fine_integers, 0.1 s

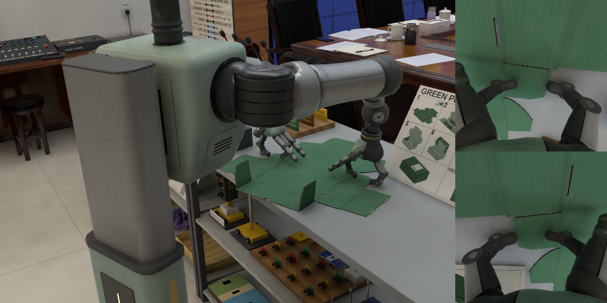R 660 -150 4, 1 14 -99, 1 99 14, 43, tips 0 -31 129, 23 103 129, 0 29 130, -23 103 129. L 666 188 5, 1 -14 -99, 2 99 -14, 45, tips 0 33 129, 23 -103 129, 0 -29 130, -23 -103 129. Base. Camera -689 -826 738, 68 62 -38, 65 -75 -7
66040,-14976,443,235,31285,2198,4320,0,-3150,12874,2303,10289,12882,0,2940,13038,-2303,10289,12882,66644,18750,521,338,31230,-2253,4466,0,3346,12918,2303,-10293,12881,0,-2889,13023,-2303,-10292,12881,0,0,0

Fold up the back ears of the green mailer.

65527,-15235,246,-166,31392,2253,2834,0,-2747,12838,2303,10230,12892,0,2884,13059,-2303,10230,12892,65178,17652,121,-79,31264,-2514,2975,0,2663,12894,2303,-10239,12890,0,-2933,13081,-2303,-10240,12890,-6,-13,-2
